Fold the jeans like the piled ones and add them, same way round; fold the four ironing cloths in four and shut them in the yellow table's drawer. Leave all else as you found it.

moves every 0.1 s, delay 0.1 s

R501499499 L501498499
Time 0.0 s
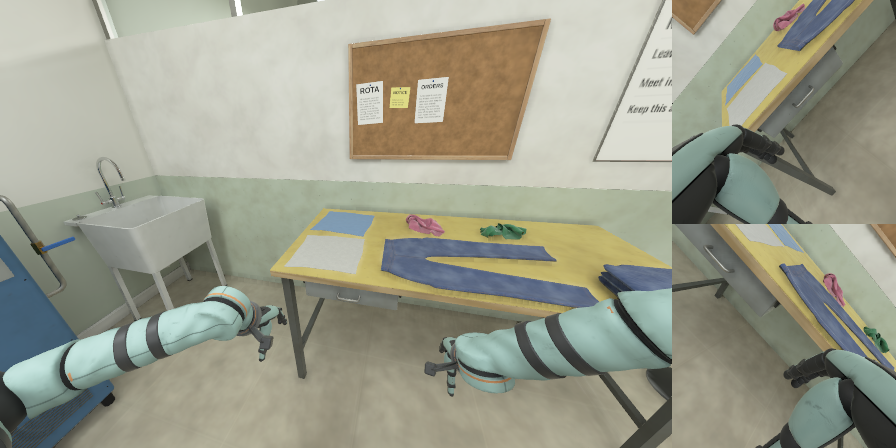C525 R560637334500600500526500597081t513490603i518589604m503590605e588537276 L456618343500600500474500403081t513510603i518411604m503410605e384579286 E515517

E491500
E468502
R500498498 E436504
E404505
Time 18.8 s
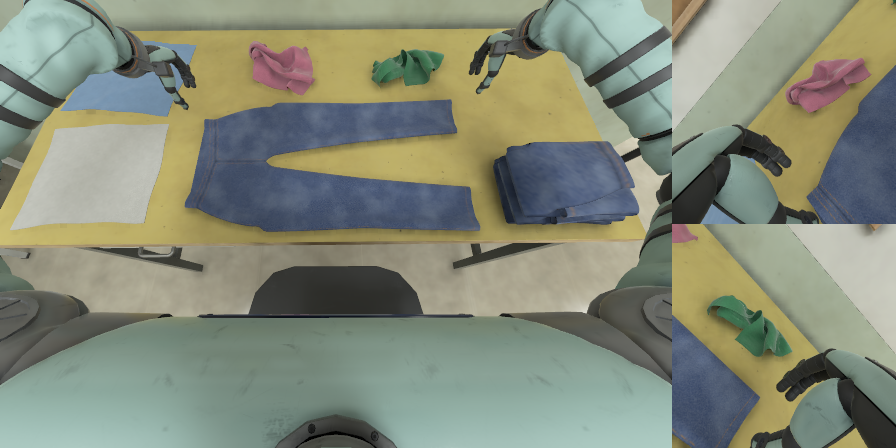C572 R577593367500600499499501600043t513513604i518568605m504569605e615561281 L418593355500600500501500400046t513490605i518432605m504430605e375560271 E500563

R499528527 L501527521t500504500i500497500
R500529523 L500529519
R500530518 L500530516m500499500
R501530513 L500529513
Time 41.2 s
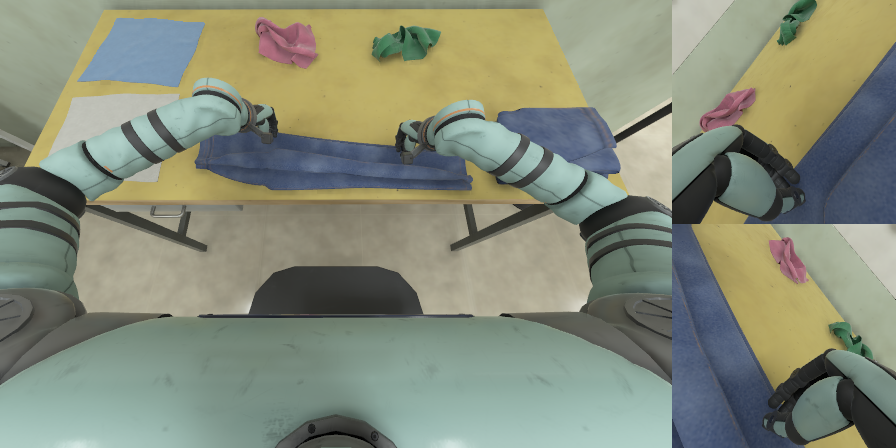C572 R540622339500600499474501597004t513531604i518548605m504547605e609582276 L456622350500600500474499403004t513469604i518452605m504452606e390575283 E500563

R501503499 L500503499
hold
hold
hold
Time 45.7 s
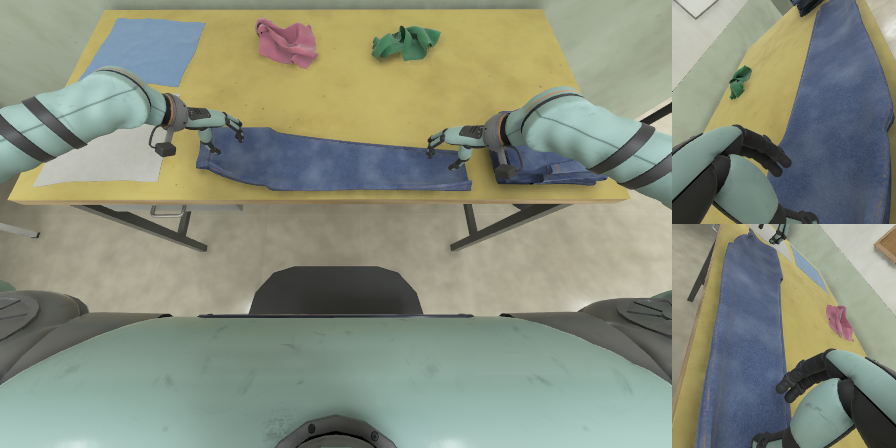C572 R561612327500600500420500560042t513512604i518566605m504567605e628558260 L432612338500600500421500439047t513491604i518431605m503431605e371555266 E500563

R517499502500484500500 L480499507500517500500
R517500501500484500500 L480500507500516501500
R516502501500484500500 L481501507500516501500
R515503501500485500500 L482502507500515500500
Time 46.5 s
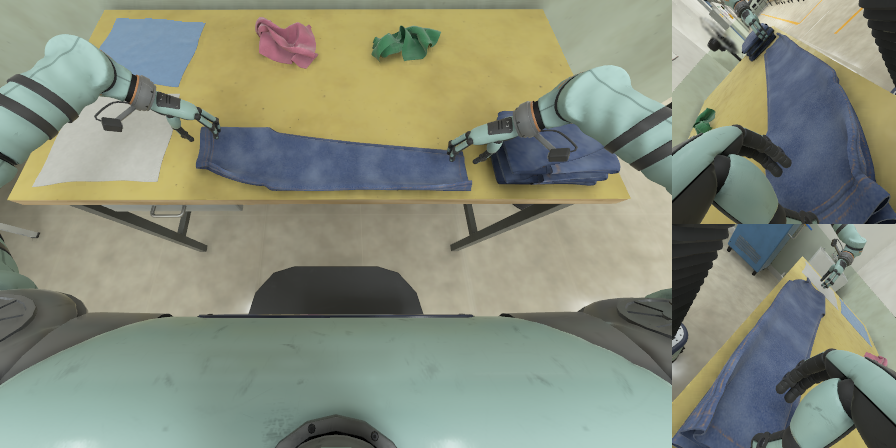C572 R576614329500600500401500516042t513512604i518566605m504567605e627560262 L415614345501600499401501483047t513491604i518431605m503431605e377560274 E500563

R511504500500489500500 L487505505501511501500
R508503500500492499500 L491503503500508501500
L496501500
hold
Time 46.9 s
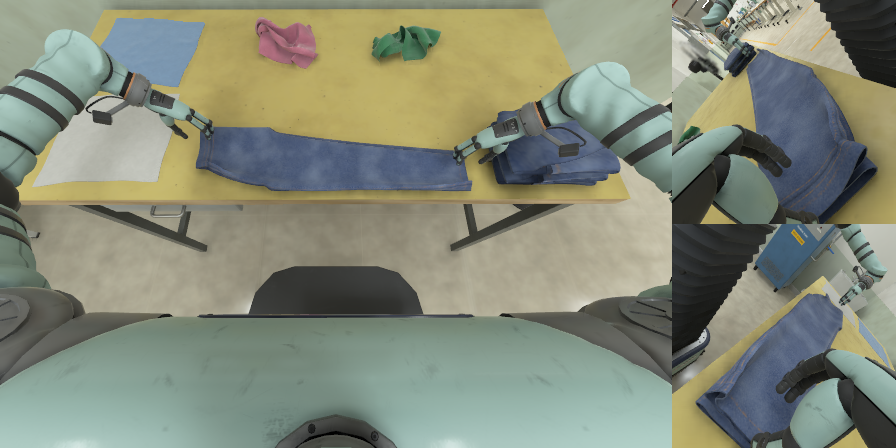C572 R580617329500600500400500500042t513512604i518566605m504567605e625562264 L409617348500600500400500499047t513491604i518431605m503431605e381562279 E500563

hold
L500498499500500500500
hold
hold
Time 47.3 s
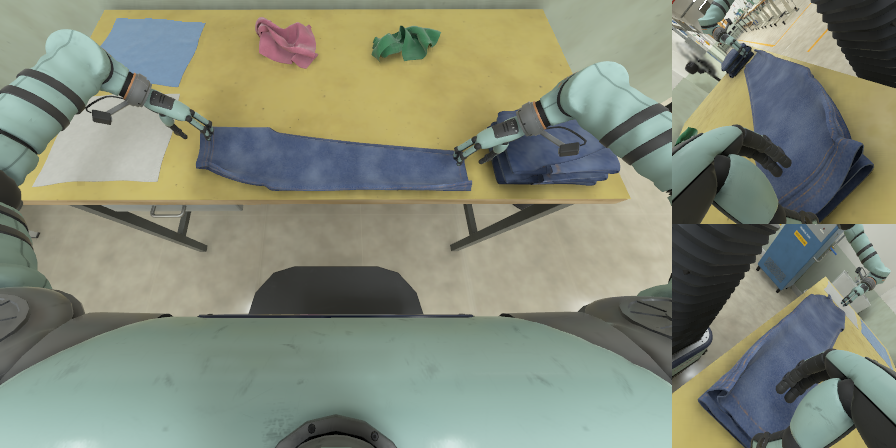C572 R581617330500600500400500500042t513512604i518566605m504567605e625562264 L409617348500600500400500500047t513491604i518431605m503431605e381562279 E500563

R500505500500500501500 L500504499500500499500
R501510500500500502500 L499510499500500498500
R501513500500500503500 L499514500500500497500
R500515500500500503500 L500515500500500497500
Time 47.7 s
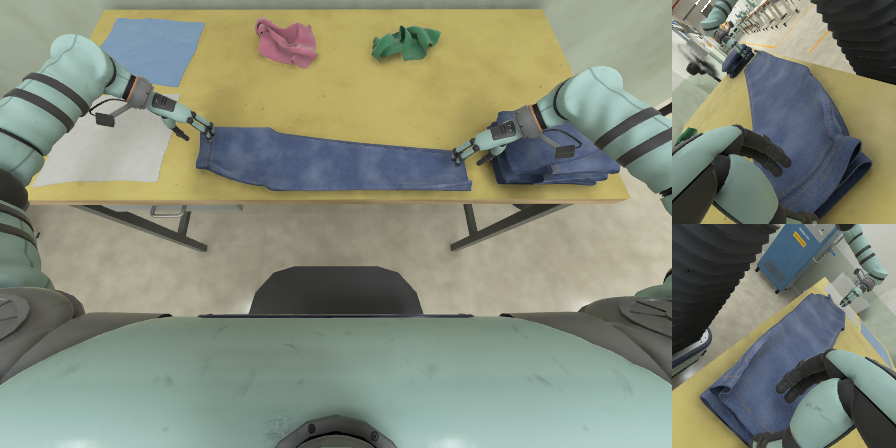C572 R581619330499600500400499500042t513512604i518566605m504567605e625564264 L409619348502600500400502500047t513491604i518431605m503431605e382564279 E500563

R500514501501500503500 L500513500501500498500
R500511500501500502500 L500511499501500498500
R500506499500500501500 L500506499
R500501499
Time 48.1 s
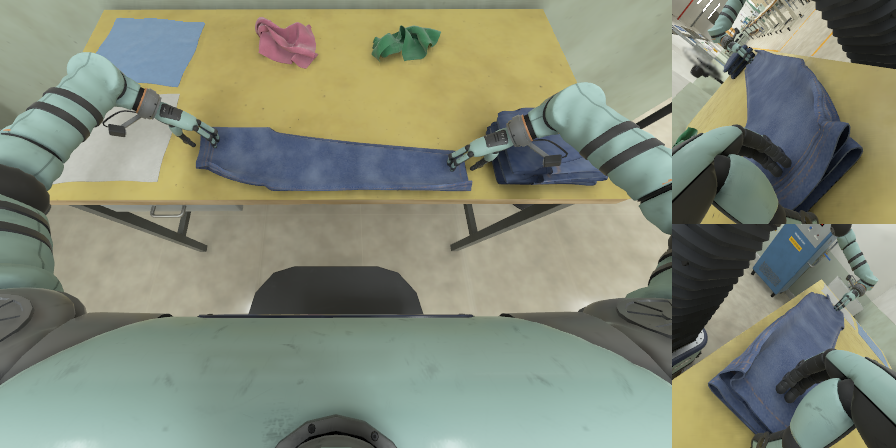C572 R581626330494600500400494500042t513512604i518566605m504567605e623569264 L409626348506600500400506500047t513491604i518431605m503431605e384568280 E500563

hold
hold
R500499499 Lm500499501
R500501499 L500500499
L500502498
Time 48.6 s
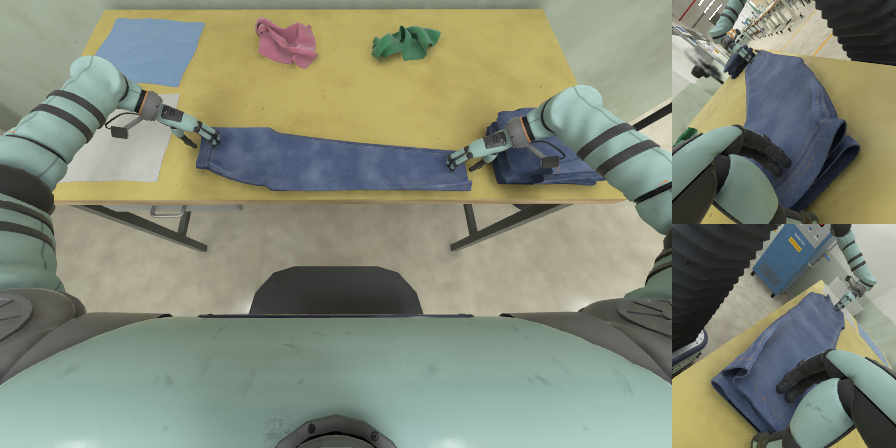C572 R581627331494600500400494500042t513512604i518566605m504567605e623569265 L409627348506600500400506500047t513491604i518431605m503431605e384569280 E500563

R500501499
R500501499 L500501499
R500501499
Li500499500
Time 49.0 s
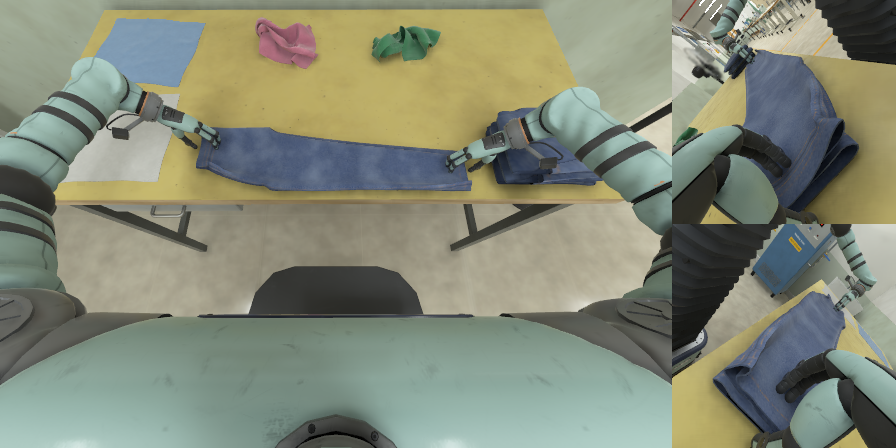C572 R581627331494600500400494500042t513512604i518566605m504567605e623570265 L409627348506600500400506500047t513491604i518431605m503431605e385569281 E500563

hold
R500501499 L500501499
hold
Rm500500501
Ri501501501
Lm500498500
hold
R500502499
Ri500501500 L500501499
hold
Rt500503500i500496500m500497500 Lt500497500i500502500m500502500
R499501499t500505500i500494500m500495500 L501501499t500494500i500505500m500504500
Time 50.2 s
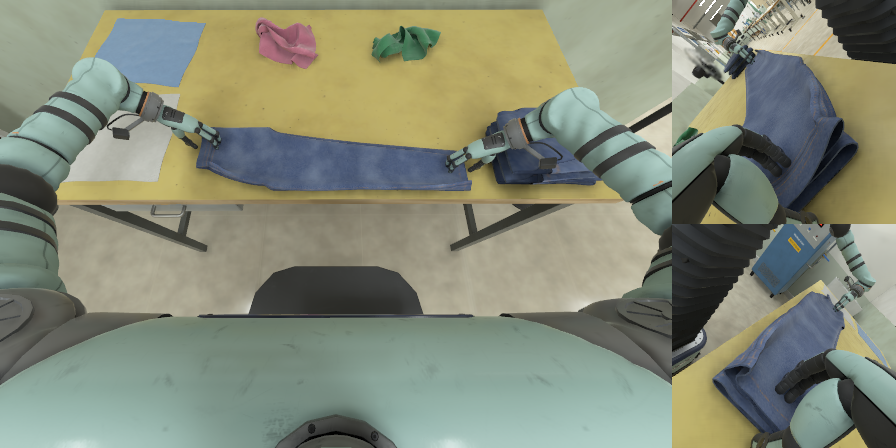C572 R581628331493600500400493500042t513512604i518566606m504566605e623570265 L409627349506600500400506500048t513491604i518430605m503430605e385569281 E500563

Rt500505500m500495500 L502501499
R499502499t500505500i500493500m500495500 L503501499t500495500i500505500m500504501
R498502499t500504500i500493499m500495500 L503501499t500496500i500505500m500504501
R498501499t500504500i500493499m500495500 L502501499t500496500i500505500m500504501
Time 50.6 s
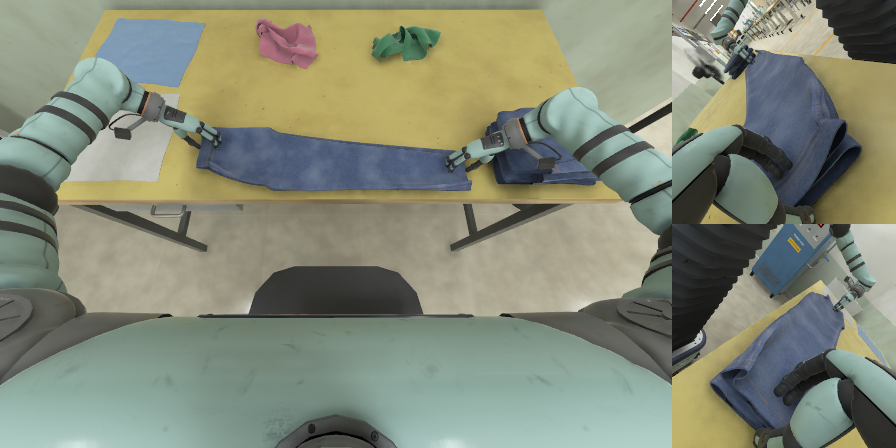C572 R580627331493600500400493500033t513517605i518562606m504562605e623570265 L410627349507600500400507500038t513485604i518435605m503435605e385569281 E500563

Rt500504500i500492499m500495500 L502501499i500505500m500504500
R499502499t500504500i500494500m500495500 L502501499t500497500i500505500m500505500
Rt500505500i500494500m500495500 L502502498t500497500i500505500
R499501499t500505500i500500499m500495500 L502501498t500496500i500505500m500504500
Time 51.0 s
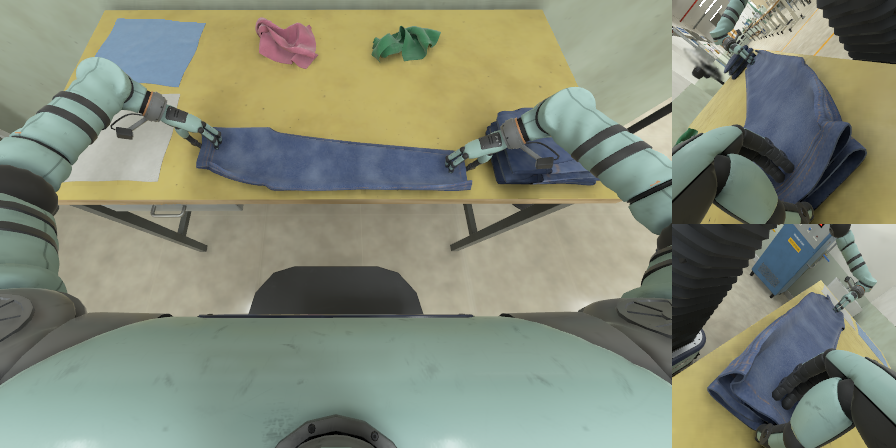C572 R579627331493600500400493500025t513520605i518557606m504558605e622571265 L411627349506600500400506500030t513482604i518439605m503439605e385569281 E500563

R499502499t500505500m500495500 L502501499i500505500m500504500
R499502499t500506500m500494500 L502501499t500496500i500505500m500504501
R498501499t500506500m500499500 L502501499t500496500i500505500m500504501
R498501499t500507500i500502501 L502501499t500495500i500506500m500504501
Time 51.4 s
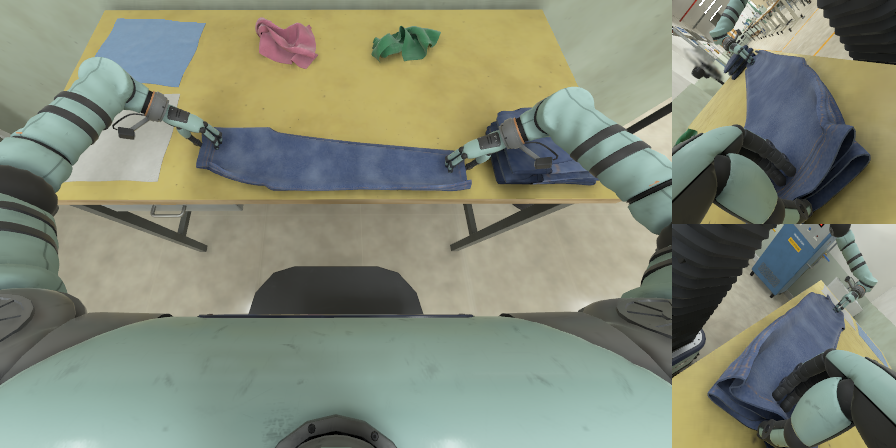C572 R578627331493600500400493500019t513524605i518557605m503555606e622571266 L412627349506600500400506500023t513479605i518443606m503443605e385569281 E500563

R498502499t500507500 L502501499t500495500i500506500m500505500
R497501499t500508499 L502502499t500494500i500506500m500505500
R497501499t500509499 L502502499t500493500i500507500m500505500
R497501499t501509499 L502501499t500498499i500508499m500505500
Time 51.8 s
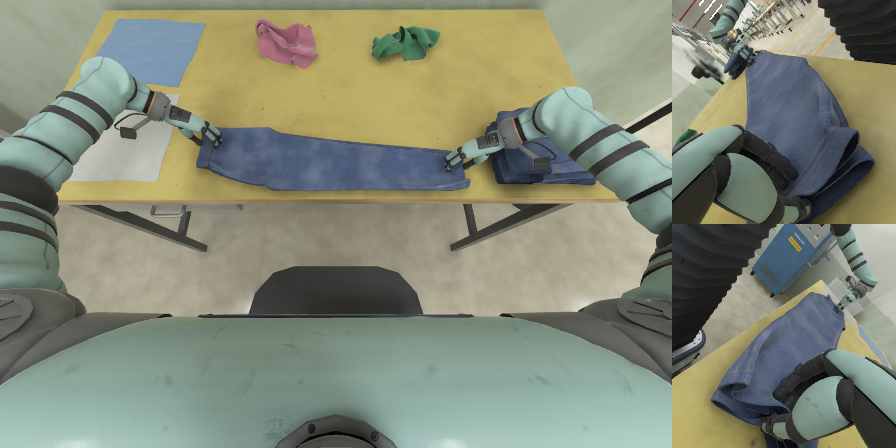C572 R577627331494600500400494500014t512529605i518557605m504555605e622571266 L413627349506600500400506500019t513479605i518448606m503447605e385569281 E500563

R497501500 L502502499i500509499m500506500
Rt501507499 L501502499i500509499m500506500
R499500499t501507499 Li500503499m500506500
Rt502514495i500492498m500496499 Lm500507499
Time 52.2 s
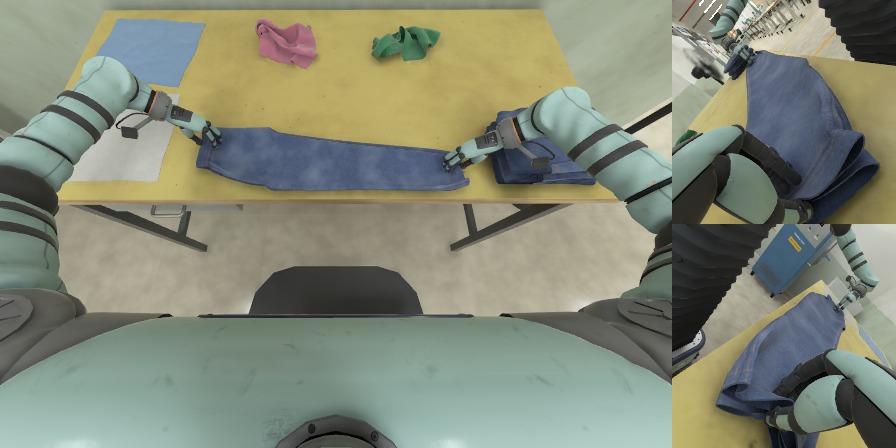C572 R576627331494600500400494500008t512535605i518557605m504555605e622571266 L414627349506600500400506500016t512481605i518454606m503452606e385569281 E500563

Rt503525488i500483495m500491497 L499501499t501488498i499508497m500504498
Rt505532480i499477491m500487495 Lt502475493i498516494m501507496
Lt504465485i498522489m501510493
Lt504466484i497521488m501511494
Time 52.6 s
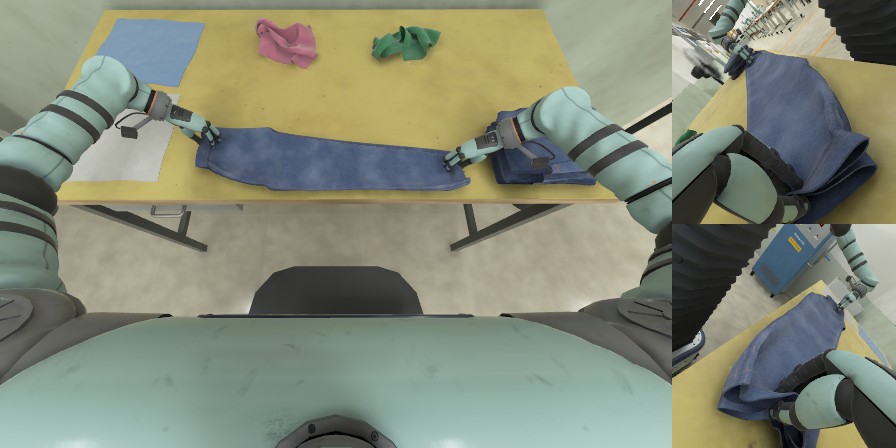C572 R576627331494600500400494500000t512542603i517555605m503554605e622571266 L414627349506600500400506500003t513474604i519460604m504456604e385569281 E500563

L500502498i495519489
Li497520488
R499501500 Li497521488
Lt506469485m498509496
hold
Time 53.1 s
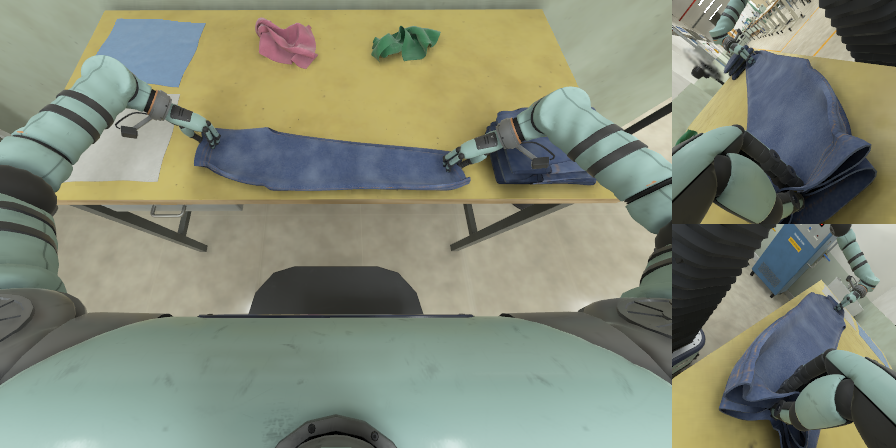C572 R576627331494600500400494500000t511542603i516555605m503553605e622571266 L414626349506600500400506500000t510472603i518460605m507458603e385569281 E500563

Lt507469484i497522487m498510495
Lt507468484m501511495
hold
hold
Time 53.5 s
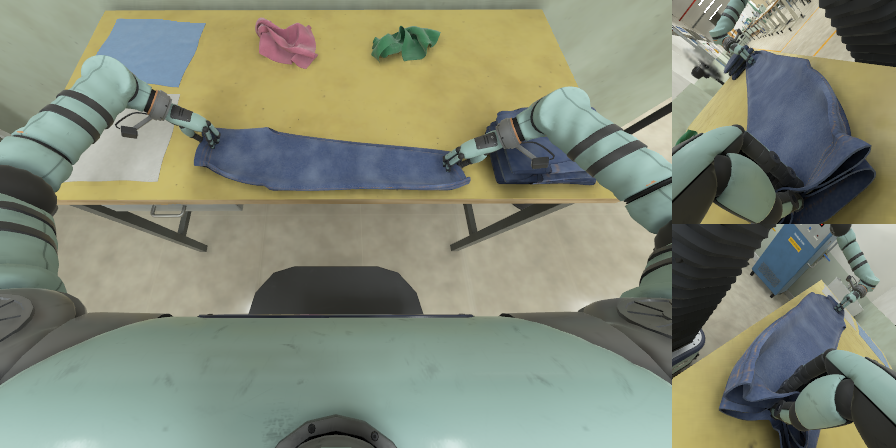C572 R576627331494600500400494500000t511542603i516555605m503553605e622571266 L414626349506600500400506500000t510471603i518461604m504459604e385569281 E500563

Lt508467483i496522486
Lm502511494
hold
Lt508466483i496521487
hold
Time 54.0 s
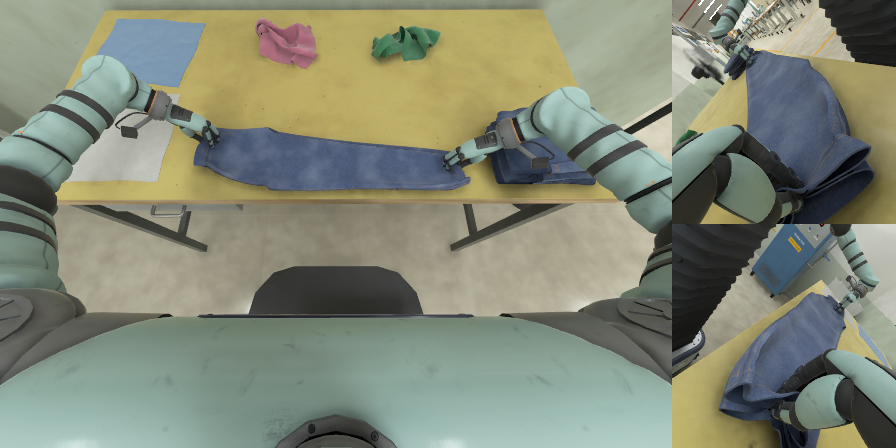C572 R576627331494600500400494500000t511542603i516555605m503553605e622571266 L414626349506600500400506500000t509471603i518462604m503459604e385569281 E500563

Lm501512494
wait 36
R497492499
R494484499500500499500
R491479500
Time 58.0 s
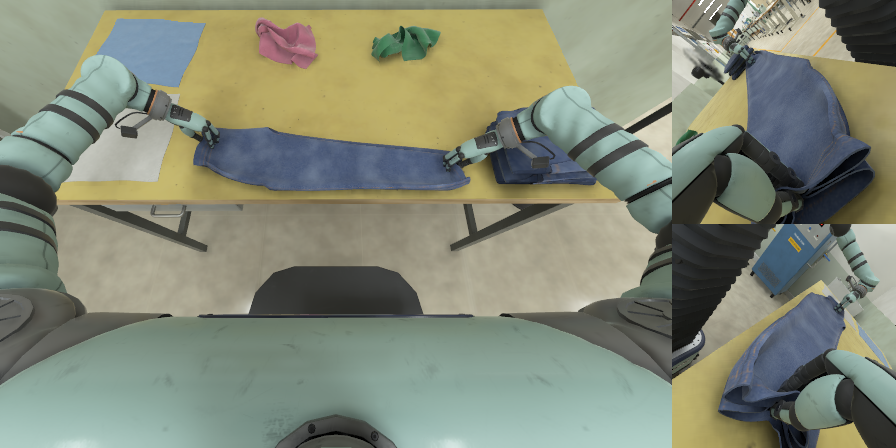C572 R576626331494600500400494500000t512542603i515555605m503553605e622570266 L414626349506600500400506500000t509471604i518462604m503459605e384569281 E500563

R489478499500500499500
R487477499500500498500
R485476500500500497500
R482477500500500496500
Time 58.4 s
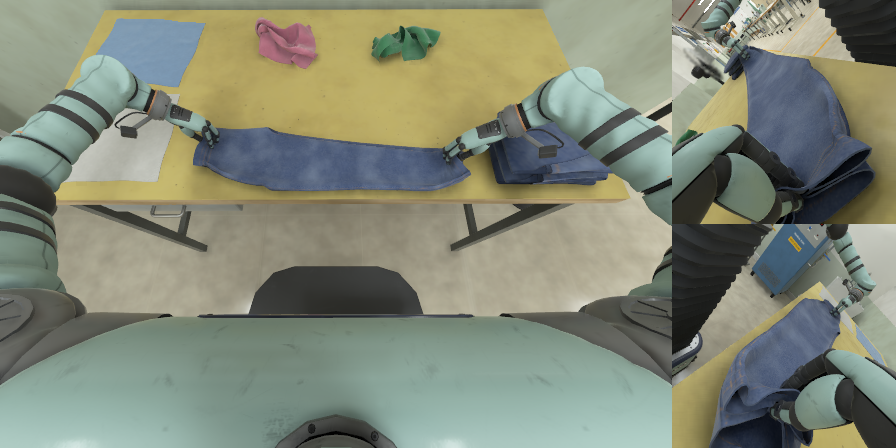C572 R571617331496600500400496500000t512542603i515555605m503553605e623565267 L414626349506600500400506500000t509471604i518462604m503459605e384569281 E500563

R479478499500500496500
R477479499500500495500
R475480500500500493500
R473481500500500492500
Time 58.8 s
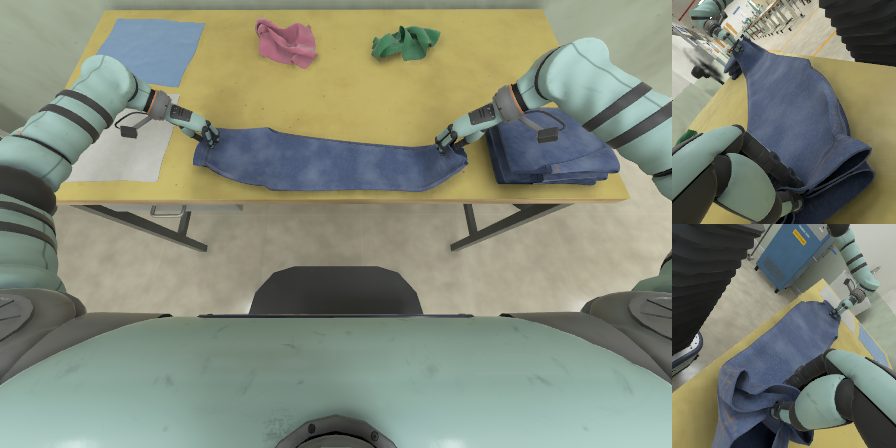C572 R563608331503600500400503500000t512542603i515555605m503553605e622561271 L414626349506600500400506500000t509471604i518462604m503459605e384569281 E500563

R471483499500500492500
R469485499500500491500
R468486500500500490500
R467488500500500489500
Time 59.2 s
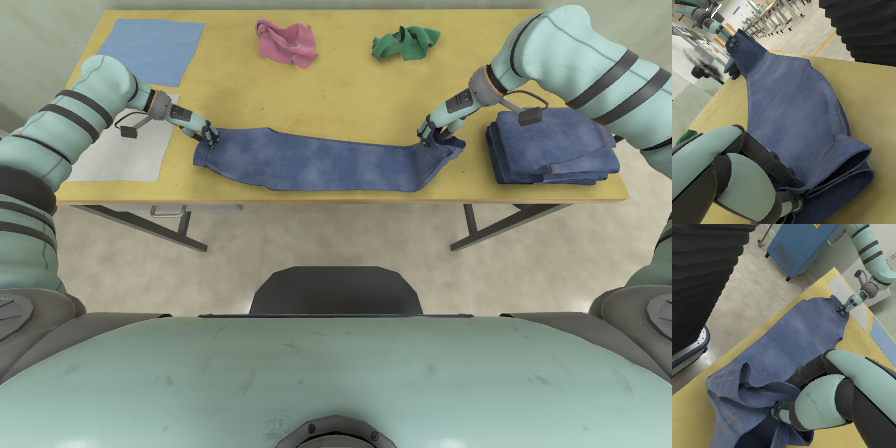C572 R551601331517599500401517500000t512542603i515555605m503553605e617557281 L414626349506600500400506500000t509471604i518462604m503460605e384569280 E500563

R466492499500500489500
R466498499500500488500
R467504499500500487500
R468510499500500488500
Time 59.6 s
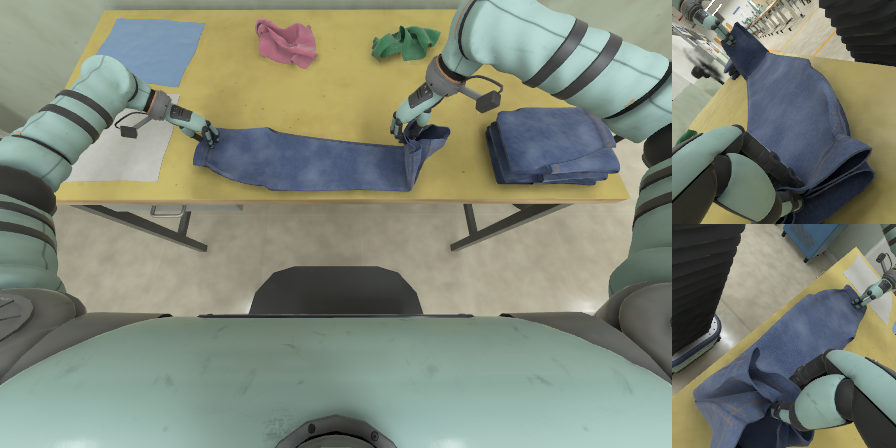C572 R537598331534594500406534500000t512542603i515554605m503553605e605553294 L414626348506600500400506500000t509471604i518463604m503460605e384569280 E500563

R470513500500500489500
R472515500501500489500
R473515499501500490500
R475516499500500491500
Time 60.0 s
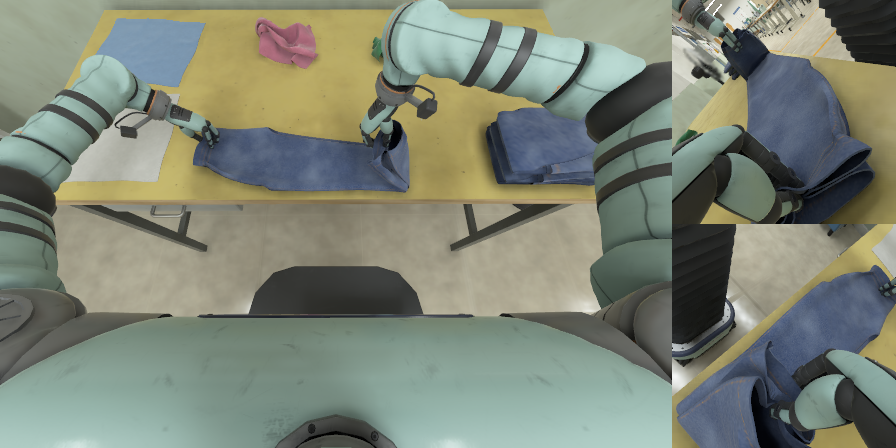C572 R524604331551586500414551500000t512542603i515554605m503552605e588552304 L414626348506600500400506500000t509471604i518463604m503460605e385569280 E500563

R476517499500500491500
R478518499501500492500
R481518499501500495500
R483517499500500498500
